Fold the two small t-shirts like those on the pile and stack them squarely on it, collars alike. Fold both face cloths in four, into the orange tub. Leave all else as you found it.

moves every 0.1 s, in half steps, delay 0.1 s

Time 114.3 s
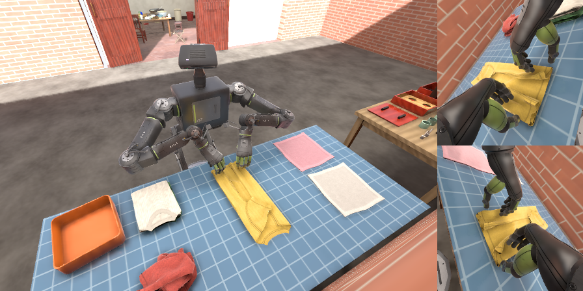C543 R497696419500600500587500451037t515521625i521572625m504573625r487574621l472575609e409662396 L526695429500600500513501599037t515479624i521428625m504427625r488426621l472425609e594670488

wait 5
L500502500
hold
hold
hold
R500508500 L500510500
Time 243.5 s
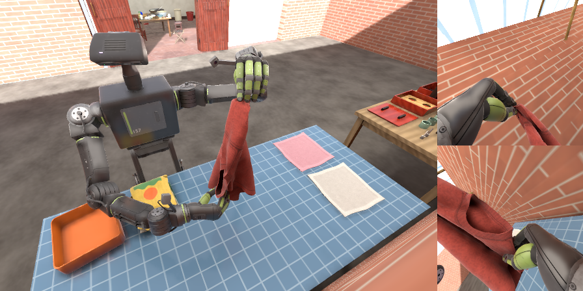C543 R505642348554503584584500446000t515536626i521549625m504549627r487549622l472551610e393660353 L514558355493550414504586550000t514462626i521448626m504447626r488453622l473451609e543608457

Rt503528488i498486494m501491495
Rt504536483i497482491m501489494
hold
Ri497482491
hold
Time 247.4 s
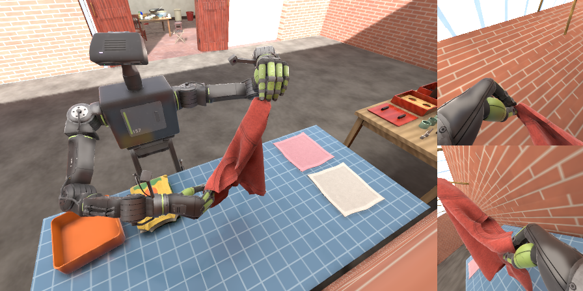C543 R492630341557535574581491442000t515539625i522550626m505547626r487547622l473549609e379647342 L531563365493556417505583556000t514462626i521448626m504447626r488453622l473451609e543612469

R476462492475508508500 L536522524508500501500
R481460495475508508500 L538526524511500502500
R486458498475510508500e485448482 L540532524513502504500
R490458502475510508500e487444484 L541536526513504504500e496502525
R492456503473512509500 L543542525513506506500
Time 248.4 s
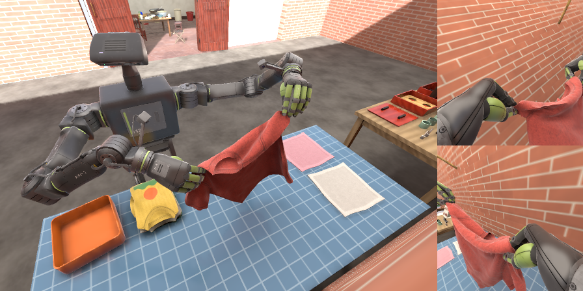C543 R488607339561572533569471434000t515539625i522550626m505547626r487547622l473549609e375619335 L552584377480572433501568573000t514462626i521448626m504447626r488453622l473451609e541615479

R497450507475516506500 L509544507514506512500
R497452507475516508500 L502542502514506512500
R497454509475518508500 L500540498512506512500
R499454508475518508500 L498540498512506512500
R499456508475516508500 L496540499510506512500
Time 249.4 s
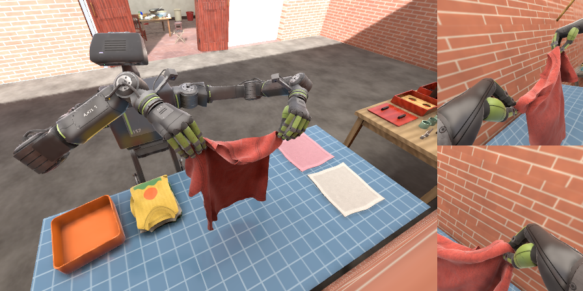C543 R490585341550584479554451432000t515539625i522550626m505547626r487547622l473549609e387590343 L552606377455575452495551586000t514462626i521448626m504448626r488453622l473451609e542619478

R514470514481516509500 L489530494508504513500
R517474515483514509500 L487530494506504513500
R517476515485514509500 L487528492506504513500
R514476514485514509500 L485526492506504513500
R514478514485512509500 L485524492506504511500
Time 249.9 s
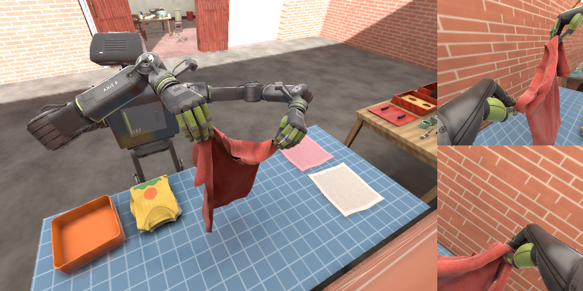C543 R495577344538583460549445433000t515539625i522550626m505547626r487547622l473549609e397579352 L549614375443572459492544589000t514462626i521448626m504448626r488453622l473451609e542621476

R512482512487510506500 L485522492504502510500
R506488509492506503500 L489514496503502506500
L494504499
L496500499500500500500
hold
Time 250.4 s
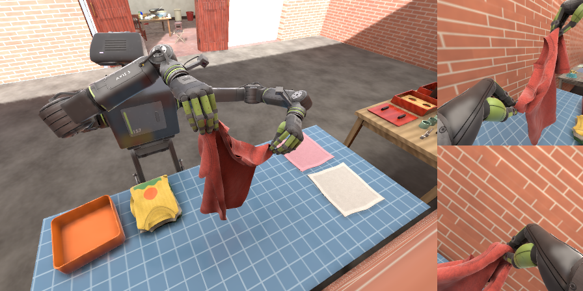C543 R497574345534582453548442434000t515539625i522550626m505547626r487547622l473549609e401576356 L547617374439570462492542590000t514462626i521448626m504448626r488453622l473451609e542622475

R498502500
hold
R498502500 L498498500
hold
L496498501
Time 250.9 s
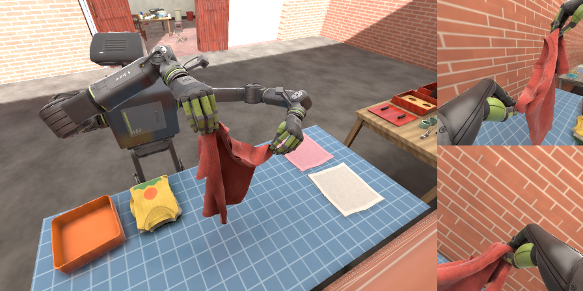C543 R497575345534582453548443434000t515539625i522550626m505547626r487547622l473549609e401576356 L547617374439570462491542590000t514462626i521448626m504448626r488453622l473451609e542622475

hold
hold
hold
hold
hold
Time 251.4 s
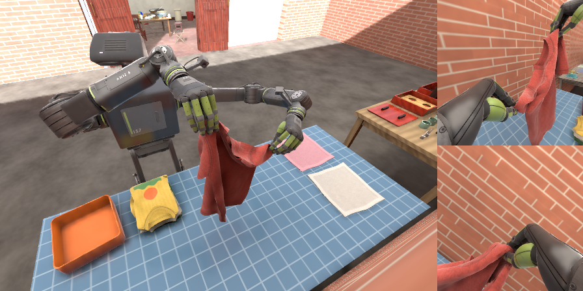C543 R497575345534582453548443434000t515539625i522550626m505547626r487547622l473549609e401576356 L547617374439570462491542590000t514462626i521448626m504448626r488453622l473451609e542622475

hold
hold
hold
hold
hold
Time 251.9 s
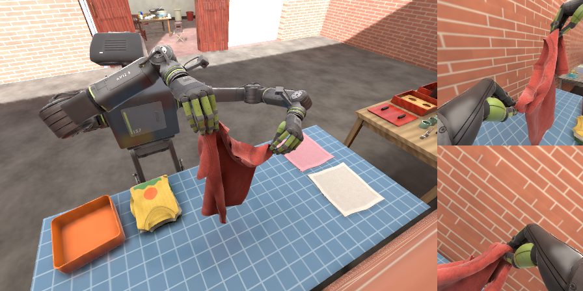C543 R497575345534582453548443434000t515539625i522550626m505547626r487547622l473549609e401576356 L547617374439570462491542590000t514462626i521448626m504448626r488453622l473451609e542622475

hold
hold
hold
hold
hold
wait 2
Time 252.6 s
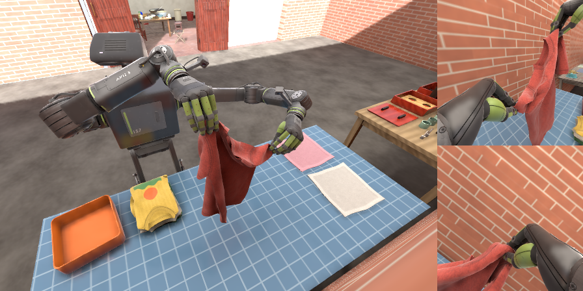C543 R497575345534582453548443434000t515539625i522550626m505547626r487547622l473549609e401576356 L547617374439570462491542590000t514462626i521448626m504448626r488453622l473451609e542622475

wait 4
L491508497503502504500
L485518492505502507500
L480526489506504509500
L480528489508504511500e502502489
L478528488508504513500e501502492
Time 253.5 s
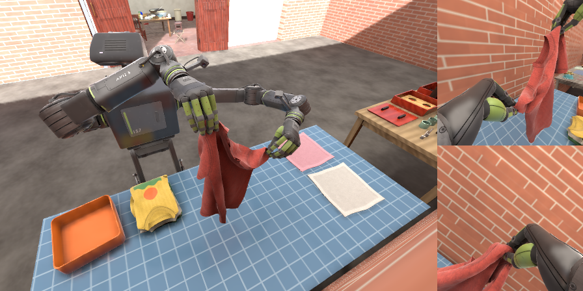C543 R497575345534582453548443434000t515539625i522550626m505547626r487547622l473549609e401576356 L544622372434567467491537592000t514462626i521448626m504448626r488453622l473451609e542623473

L478528488508504513500
L475532486509506515500
L475534486509504515500
L475532486508504513500
L476532488508504513500
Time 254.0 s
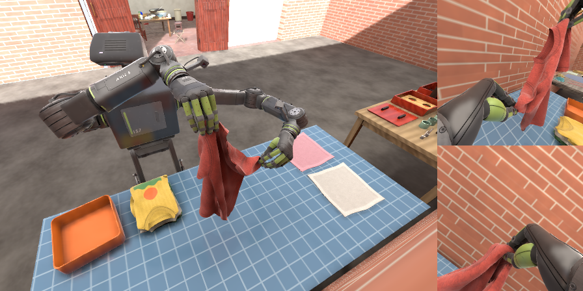C543 R497575345534582453548443434000t515539625i522550626m505547626r487547622l473549609e401576356 L538630368424560475491529595000t514462626i521448626m504448626r488453622l473451609e542626470

L476530488508504513500
L478528489508502513500
L480524489506502511500
L483522493505502507500
L489514496
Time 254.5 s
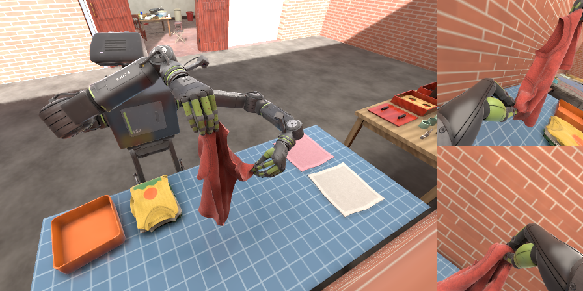C543 R497575345534582453548443434000t515539625i522550626m505547626r487547622l473549609e401576356 L533637365417552480490521597000t514462626i521448626m504448626r488453622l473451609e542629466

L494504499500500502500
hold
hold
hold
L498498500502500500500t505465484i498519492m500508496r500499500l499499501
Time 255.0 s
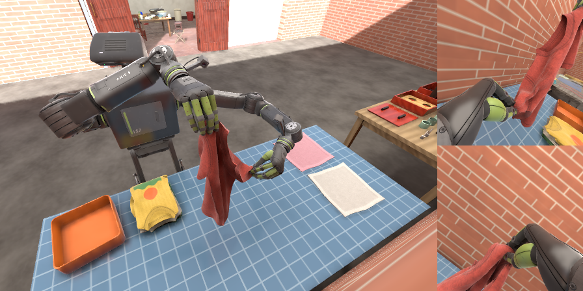C543 R497575345534582453548443434000t515539625i522550626m505547626r487547622l473549609e401576356 L532637365417552480490521597000t514462626i521448626m504448626r488453622l473451609e542629466

Lt503483492i500503498m500498498r499489501l498492502
L500500502502502502500t501508498i500485500m500483500r499479501l498479501
Lt500521500i500478500m500476501r499477500l501473499
L500500502500500502500t501527500i499478498m500481500r501485499
L498498502502500502500t500517500m500489499r501491499
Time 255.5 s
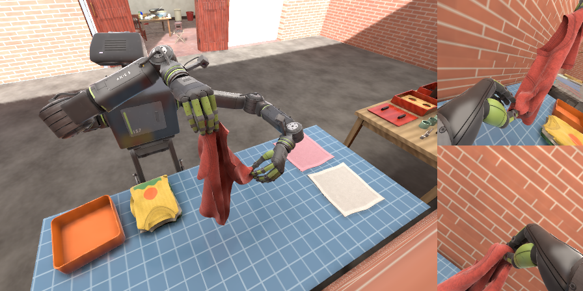C543 R497575345534582453548443434000t515539625i522550626m505547626r487547622l473549609e401576356 L533637365416551482491519598035t515478625i522429626m504427626r487429622l472424610e542629465

L498498502502500502500t500506499m500496499r501493499l501496500
L498500500i500499500m500498500
L500502502502500502500
L501498504
L507490507505500503500
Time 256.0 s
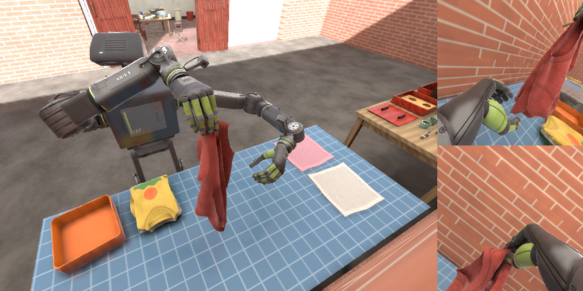C543 R497575345534582453548443434000t515539625i522550626m505547626r487547622l473549609e401576356 L533637366415550483491517598046t515484624i521423625m504423625r488422621l473420610e542629465

L514484512505500505500
L517482515507498507500
L517482517507498507500
L517482517507498507500
L517482515507498507500
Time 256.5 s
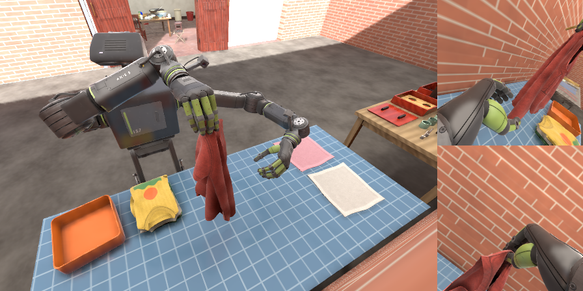C543 R497575345534582453548442434000t515539625i522550626m505547626r487547622l473549609e401576356 L538632370412545485488510599046t515484624i521423625m504423625r488422621l473420610e542627465

L517480515507498507500
L517480515507498507500
L517482515507498507500
L517482515505498507500
L517482515505498505500
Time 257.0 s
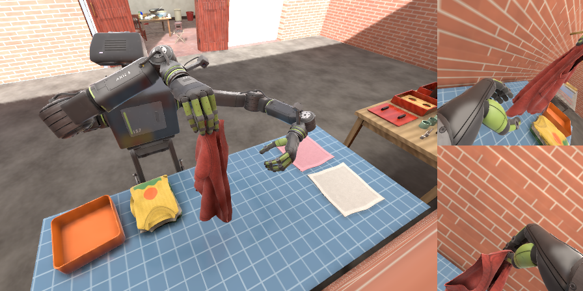C543 R497575345534582453548443434000t515539625i522550626m505547626r487547622l473549609e401576356 L544627374409540486486503599046t515484624i521423625m504423625r488422621l473420610e543626465

L515484516507498505500
L508490511505500503500
hold
hold
hold
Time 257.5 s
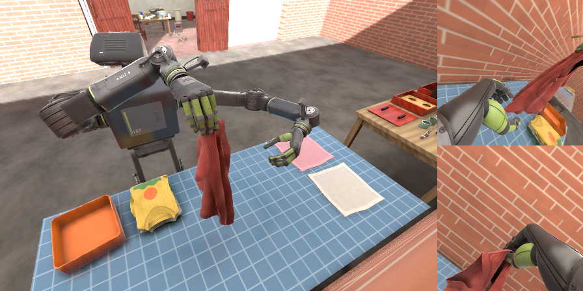C543 R497575345534582453548443434000t515539625i522550626m505547626r487547622l473549609e401576356 L546624376408538486485500599046t515484624i521423625m504423625r488422621l473420610e543625465

hold
hold
hold
hold
hold
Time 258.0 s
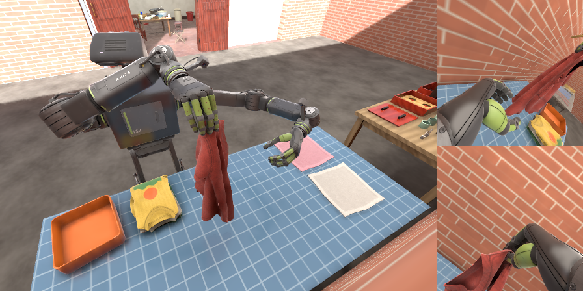C543 R497575345534582453548443434000t515539625i522550626m505547626r487547622l473549609e401576356 L546624376408538487485500599046t515484624i521423625m504423625r488422621l473420610e543625465

hold
hold
hold
hold
hold
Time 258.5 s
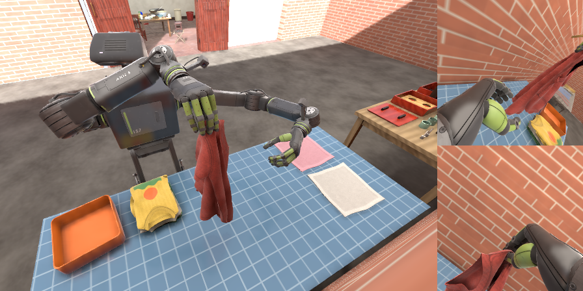C543 R497575345534582453548443434000t515539625i522550626m505547626r487547622l473549609e401576356 L546624376408538487485500599046t515484624i521423625m504423625r488422621l473420610e543625465

hold
hold
hold
hold
hold
hold
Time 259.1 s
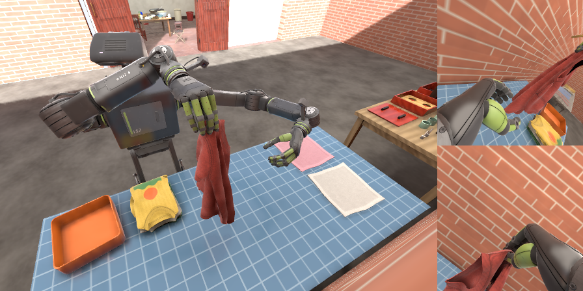C543 R497575345534582453548443434000t515539625i522550626m505547626r487547622l473549609e401576356 L546624376408538487485500599046t515484624i521423625m504423625r488422621l473420610e543625465

hold
hold
hold
hold
hold
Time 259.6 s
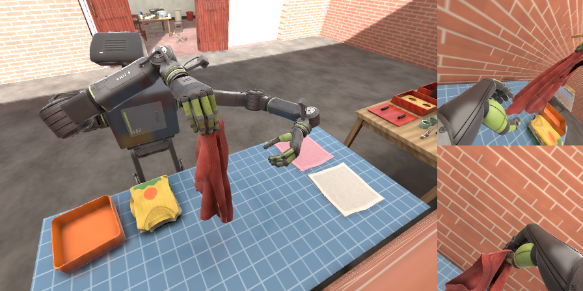C543 R497575345534582453548443434000t515539625i522550626m505547626r487547622l473549609e401576356 L546624376408538487485500599046t515484624i521423625m504423625r488422621l473420610e543625465

hold
hold
hold
hold
hold
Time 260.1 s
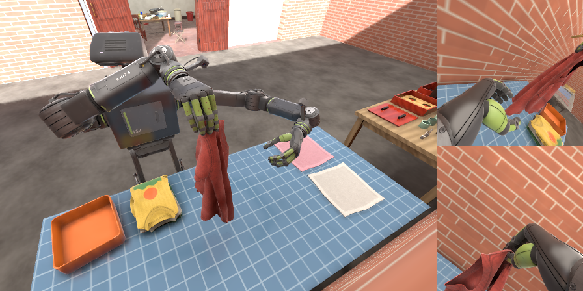C543 R497575345534582453548443434000t515539625i522550626m505547626r487547622l473549609e401576356 L546624376408538487485500599046t515484624i521423625m504423625r488422621l473420610e543625465

hold
hold
hold
hold
hold
hold
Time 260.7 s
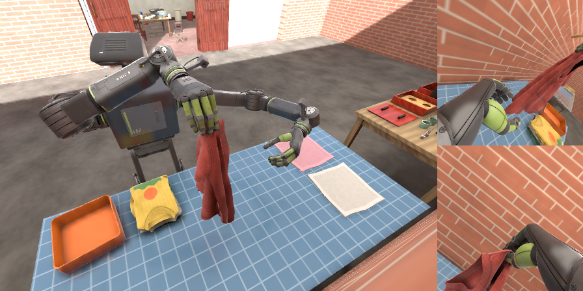C543 R497575345534582453548443434000t515539625i522550626m505547626r487547622l473549609e401576356 L546624376408538487485500599046t515484624i521423625m504423625r488422621l473420610e543625465

hold
hold
hold
hold
hold
L485498496498496502500e500496514
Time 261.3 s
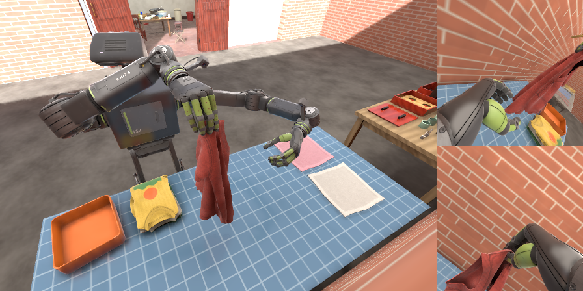C543 R497575345534582453548443434000t515539625i522550626m505547626r487547622l473549609e401576356 L546624376408538487485500599046t515484624i521423625m504423625r488422621l473420610e543625465

L472496490499492506500e500494524
L464492490499490508500
L460492488499488508500
L457494487497488507500
L455492485497488509500
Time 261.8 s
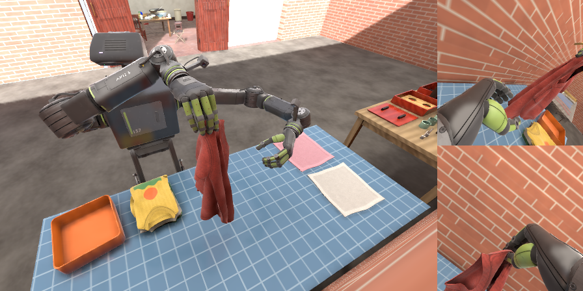C543 R497575345534582453548443434000t515539625i522550626m505547626r487547622l473549609e401576356 L537623372408532478476500597046t515484624i521423625m504423625r488422621l473420610e542624472

L455492483497486509500
L453492484497486509500
L453490484495486509500
L453492486495486509500
L455494487497488509500
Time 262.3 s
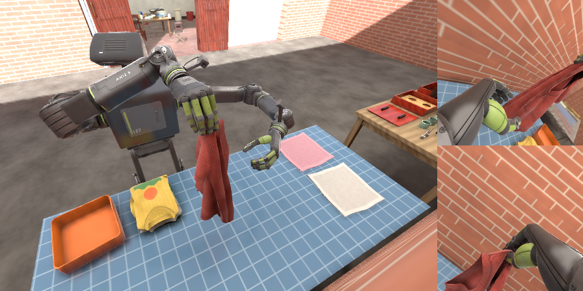C543 R497575345534582453548443434000t515539625i522550626m505547626r487547622l473549609e401576356 L525620367409523465464500593046t515484624i521423625m504423625r488422621l473420610e541623479

L459494487497490507500
L463494486497490507500
L468494489497492507500
L481498495498494502500
L492500499500498500500
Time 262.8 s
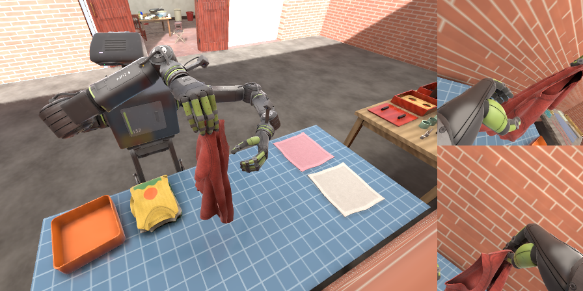C543 R497575345534582453548443434000t515539625i522550626m505547626r487547622l473549609e401576356 L517618364411517457457500590046t515484624i521423625m504423625r488422621l473420610e541623481

hold
hold
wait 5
L485500494500498500500
L474500490500494500500
L467498487500492500500
